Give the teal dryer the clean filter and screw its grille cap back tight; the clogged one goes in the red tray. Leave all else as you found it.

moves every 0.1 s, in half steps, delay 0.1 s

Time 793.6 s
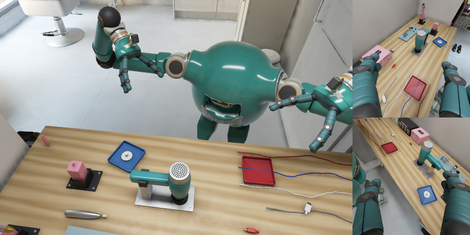C547 R471621403548564440434481427126t500425646i512574647m488574647e417644474 L575615348423555467461500592126t500575645i512426647m488426647e669639368

hold
E501510
E505535
E510569
E514600
E517618
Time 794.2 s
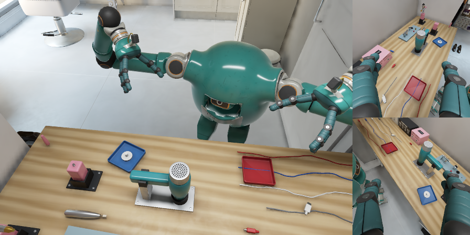C547 R471621403548564440434481427126t500425646i512574647m488574647e417644474 L575615348423555467461500592126t500575645i512426647m488426647e669639368

E517619
E515602
E510570
hold
hold
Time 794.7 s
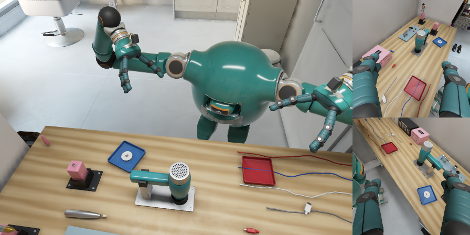C547 R471621403548564440434481427126t500425646i512574647m488574647e417644474 L575615348423555467461500592126t500575645i512426647m488426647e669639368

hold
hold
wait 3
R500494500 L500494500
R501482502e502480508 L501480502e500484500
R502466504498500501500e503462512 L502464504498500501500e501468502
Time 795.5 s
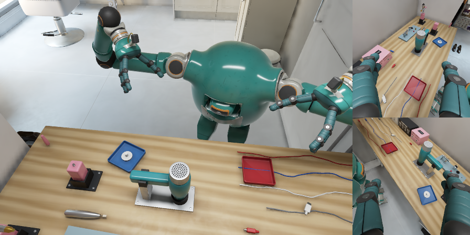C547 R471620403548564440434481427126t500425646i512574647m488574647e417643474 L575615348423555467461500592126t500575645i512426647m488426647e669638368

R502452504e505448515 L502452504e503454507
R502444504498500501500e506438517 L502446504e506444513
R501442502e507436519 L501442502498500501500e504440514
R501448502e505444515 L501448502e503446512
R501454502e505448515 L501454502e505450511
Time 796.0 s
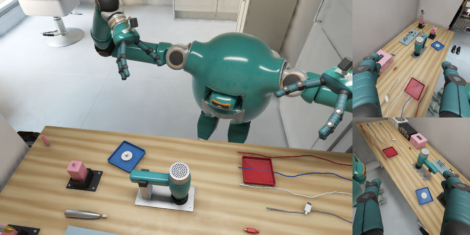C547 R471607404548563439434480428126t500425646i512574647m488574647e419629478 L575601349423554466461501592126t500575645i512426647m488426647e670625371

R501452502498500501500e507446519 L501452502e506448513
R501454502e508446521 L501454502e507448514
R500454500e508442523 L501454502e506448517
R497462499e510448522 L500462500e508452518
R498468496502500499500e510452522 L498468496e505458515
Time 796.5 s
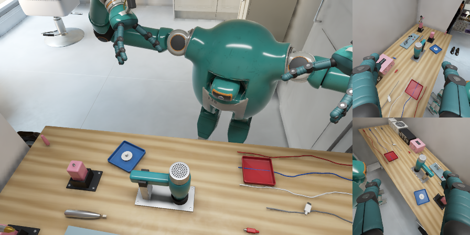C547 R471593404548563439434479428126t500425646i512574647m488574647e421611484 L576587350423553466461502592126t500575645i512426647m488426647e672609376

R497478495e508460518 L497480493502500499500e501466513
R497494493504500498500e507472514 L498496490504500498500e503480512
R497504493e503488507 L498504492e502492508
L497508495e500504500
hold
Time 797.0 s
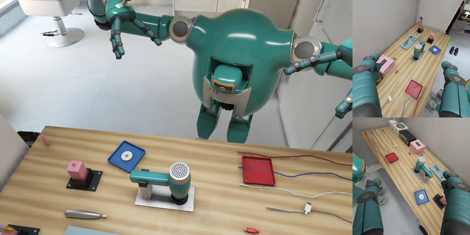C547 R471590403549564440434482427126t500425646i512574647m488574647e423605487 L575584348423555467461500592126t500575645i512426647m488426647e673604378

hold
hold
B500499502
B502494506
B504488513
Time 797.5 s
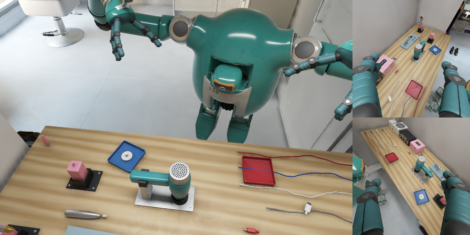C547 R471590403549564440434482427126t500425646i512574647m488574647e423605487 L575585348423555467461500592126t500575645i512426647m488426647e673604378

B506481520
B508476527
B510471531
B512468535
B513466537
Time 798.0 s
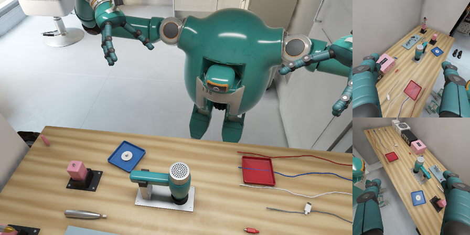C547 R465590397553564444440481422126t500425646i512574647m488574647e410605477 L573584350426555461454500589126t500575645i512426647m488426647e668604388

B513465539
B512466538
B511467537
B511470534
B510473529
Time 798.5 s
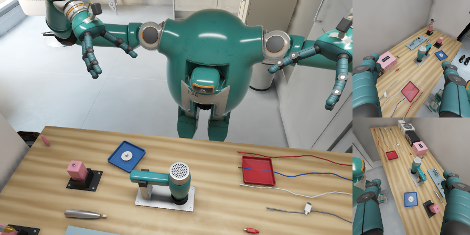C547 R455590384561564452452482414126t500425646i512574647m488574647e390605456 L569584353432555451442500581126t500575645i512426647m488426647e658604404

B508478523
B505484518
B503491512
hold
hold
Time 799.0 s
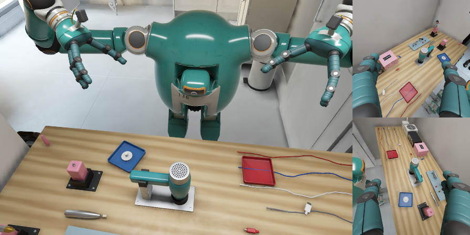C547 R451590376564564458459482411126t500425646i512574647m488574647e380605442 L567584355437555445435500576126t500575645i512426647m488426647e651604413

hold
hold
hold
R511508492508506501500t500505500i500495500m500495500
R526518482517512504500t500512500i500488500m500488500
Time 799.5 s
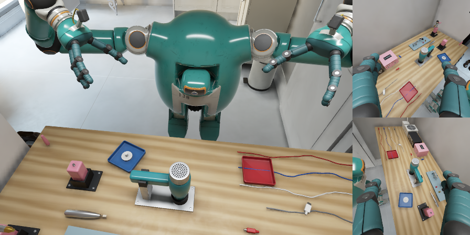C547 R451590376564564457459482411126t500425646i512574647m488574647e380605442 L567584355436555446435500576126t500575645i512426647m488426647e652604412

R539526473523518505500e512466468
R544532468527522506500t500510499i500490499m500490499
R555540460531528508500t500507500i500491500m500491500
R568550450538538511500t500506500i500496500m500496500
R579556445542546513500t500502500
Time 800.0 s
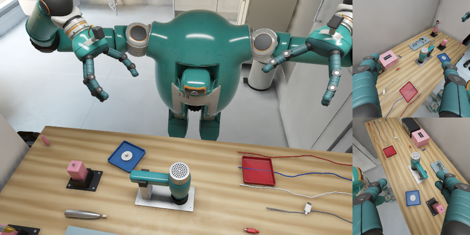C547 R463599367551578463441501419099t500441646i512557647m488557647e387597423 L567584355437555446435500576126t500575645i512426647m488426647e651604413

R585558442540550515500t500507502i500490501m500490501 L502500500
R585560442539552517500t500501500i500498500m500498500
R585562440535556520500t500501500i500498500m500498500
R583564438533556520500t500514499i500490500m500490500
R580564435531556520500t500500499i500499500m500499500
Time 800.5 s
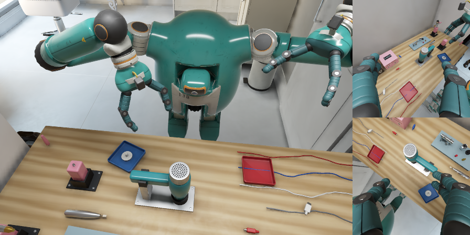C547 R482614353526594476412512453091t500445646i512553647m488553647e408593397 L567584355437555445435500576126t500575645i512426647m488426647e651604413

R570562436529552520500i500503499m500503499
R554558438524544517500e606492451
R537548445522534511500e585484470
R520534457517524508500i500502500m500502500e562488484
R510520472508514503500e541496490
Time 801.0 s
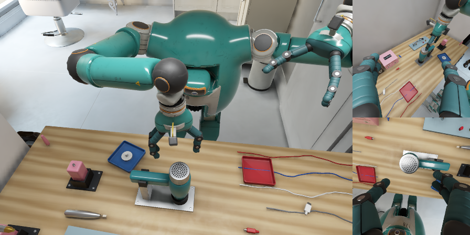C547 R498630337502600496400502496091t500445645i512553646m488553646e437591381 L567585354436555446435500576126t500575645i512426647m488426647e651604412

R504510487504506501500
hold
hold
hold
hold
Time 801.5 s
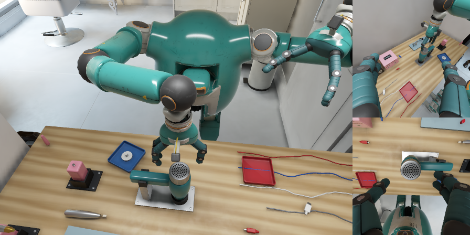C547 R500633334500600501400500503093t500445645i512554647m488554647e443590380 L567585355436555446435500576126t500575645i512426647m488426647e651604413

hold
hold
R500512498500506498500t500509500i500492500m500492500 Lt500492500i500508500m500508500
R499524494500512498500t500513500i500488500m500488500 Lt500488500i500512500m500512500
R499538492500518500500i500488500m500488500 Lt500489500i500511500m500511500
R501546492500524500500i500488500m500488500 Lt500491500i500511500m500511500
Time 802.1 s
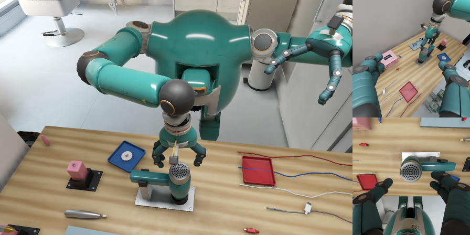C547 R500636333501600500400501509075t500454645i512546647m488546647e443592379 L567584355436555446435500576114t500566646i512435647m488435647e651604413

R501550496500524500500t500503500i500488500m500488500 Lt500493500i500511500m500511500
R500544498500522500500t500503500i500488500m500488500 Lt500494500i500511500m500511500
R500534500500516500500t500506500i500495500m500495500 Lt500494500i500511500m500511500
R500524500500512500500t500511500i500495500m500495500 Lt500494500i500511500m500511500
R502512500t500503500i500498500m500497500 Lt500493500i500511500m500511500
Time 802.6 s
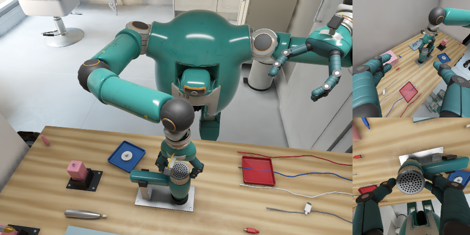C547 R500647332500600500404500527055t500461645i512533647m488533647e442598378 L567584355436555446435500576088t500556646i512451647m488451647e651604413

Rt500511498i500489498m500489498 Lt500492500i500511500m500511500
R500504500500498500500t500523494i500479495m500479495 Lt500491500i500512500m500512500
Rt500530490i500474492m500474492 Lt500491500i500512500m500512500
Ri500476493 Lt500491500i500512500m500512500
R500502500500498500500t500532489i500473492m500472492 Lt500491500i500513500m500513500
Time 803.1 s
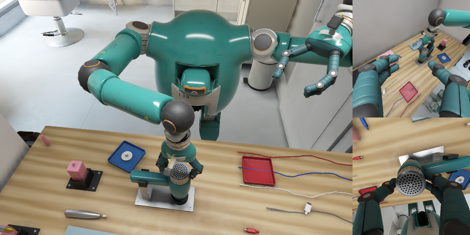C547 R500648332500600500404500529050t500464645i512531646m488531646e441598378 L567584355436555446435500576059t500544646i512468647m488468647e651604413

Lt500489500i500513500m500513500
Lt500488500i500506500m500506500
R500502500500498500500 Lt500487499i500506499m500506499
R500502500500494500500 Lt500487499
R500502500500480500500 Lt500496499i500504499m500504499
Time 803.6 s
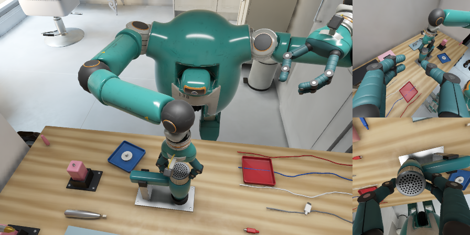C547 R500648332500600500404500528049t500465645i512531646m488531646e441598378 L567584355436555446435500576030t500527646i512481647m488481647e651604413

R500502500500462500500 Lt500489496i500511497m500511497
R500502498500442500500 Lt500497500i500500501m500500501
R500502498500424500500e498498498 Lt500489497i500506498m500506498
R500502500500404500500 Lt500501502i500495501m500495501
R500502500498392500500 Lt500501502
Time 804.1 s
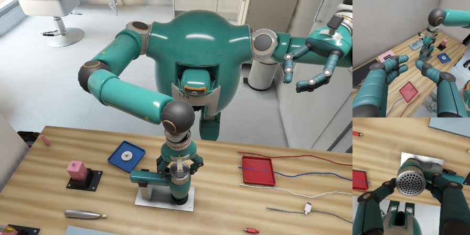C547 R500648332500600500402500481049t500465645i512531646m488531646e441598378 L567585355436555446435500576012t500516643i512487645m488487645e651604412

R500500500498388500500 Lt500503502
R500502500500386502500 Li500498501m500498501
R500502500500388502500e502502502
R500502500500390500500
R498502500500390500500
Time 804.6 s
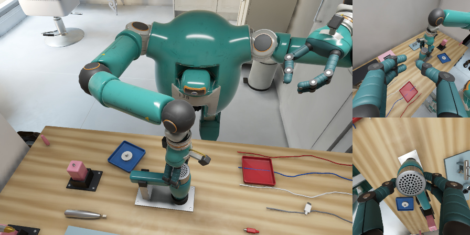C547 R500648332500600500465500406049t500465645i512531646m488531646e442600378 L567584355436555445435500576019t500518645i512483647m488483647e651604412

R498502500498388500500
R498502500498388502500
R498502498498390502500e500498500
R498502498500390502500
R498502498500390500500
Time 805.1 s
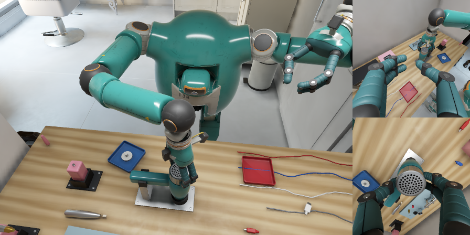C547 R500648332500600500561500421049t500465645i512531646m488531646e442601378 L567584355436555446435500576019t500518645i512483647m488483647e651604412

R498502498498390500500
R498502498498388500500
R498502500498390502500e498500500
R498502498500390502500
R498502498500390500500
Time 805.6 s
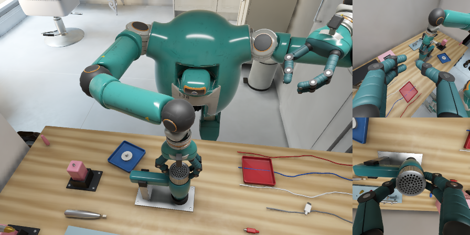C547 R500647333500600500599500510049t500465645i512531646m488531646e442602378 L567584355436555446435500576019t500518645i512483647m488483647e651604412

R498502498500390500500
R498502498498390500500e498498500
R500502498498390502500
R500502498498388502500
R500502498498388500500
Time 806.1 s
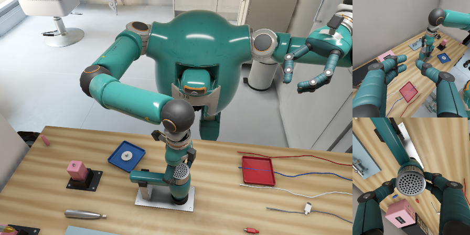C547 R500647333500600500544500590049t500465645i512531646m488531646e442602378 L567584355436555445435500576019t500518645i512483647m488483647e651604412

R500502498498390500500
R500502498498392502500
R500502498498404502500e500496500
R500502498500422500500
R500502498500444500500
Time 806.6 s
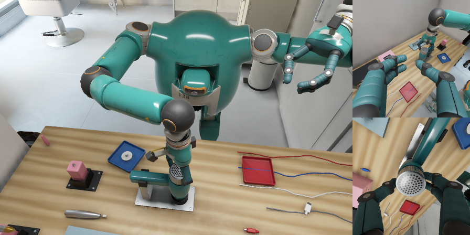C547 R500647333500600500453500588049t500465645i512531646m488531646e442603377 L567584355436555446435500576019t500518645i512483647m488483647e651604412

R500502498498462500500
R500502498498480500500
hold
hold
Rt500524493i500479494m500478494
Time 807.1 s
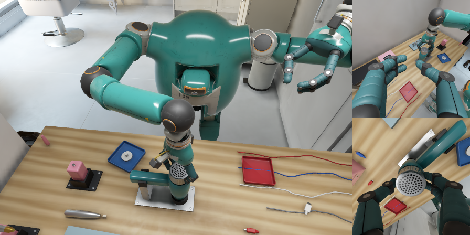C547 R500647332500600500433500574052t500463645i512532646m488532647e442603377 L567584355436555445435500576019t500518645i512483647m488483647e651604412

Rt500508499i500493499m500492499
Rt500499500i500501500m500501500
R502502500500502498500t500498500i500502500m500502500
Rt500497500i500503500m500503500
R500502498500506500500t500496500i500504500m500504500
R500500498500520500500t500493500i500509500m500509500
R500498500500538500500t500497500m500507500
R500498500500556500500i500505500
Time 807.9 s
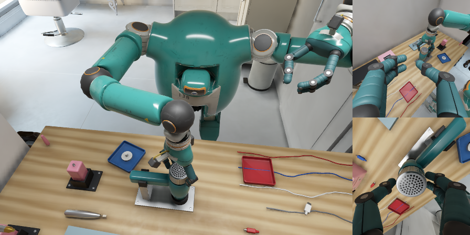C547 R500647332500600500441500580064t500458645i512538647m488539647e442603377 L567584355436555446435500576019t500518645i512483647m488483647e651604412

R500500500500574500500m500501500
R500502500500588500500e498494502
R500502500500598498500
R500498500500602498500
R500500500502602500500
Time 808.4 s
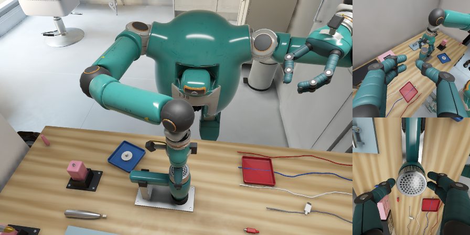C547 R500647332501600499513500599067t500457645i512541646m488541647e442602378 L567584355436555445435500576019t500518645i512483647m488483647e651604412

R500500500502602500500e502494500
R500500500500604500500
R500500500500604500500
R500502500502602498500
R500502500502602498500e498496500
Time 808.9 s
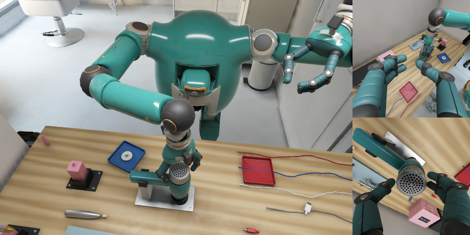C547 R500647332500600500592500539067t500457645i512541646m488541647e442602378 L567584355436555446435500576019t500518645i512483647m488483647e651604412

R500500500500604500500
R500498500500604500500
R500500500500602498500
R500500500500604498500
R500500500502604500500e500492502
